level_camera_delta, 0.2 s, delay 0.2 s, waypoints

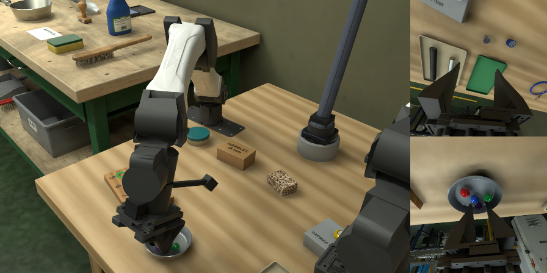R -80 580 552, -19 95 -24, 76 -1 -65, 29. L 245 488 394, 0 100 3, 76 2 -65, 75. Camera 599, 0 53 85, 100 0 0

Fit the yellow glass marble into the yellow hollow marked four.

R480445522500500500500
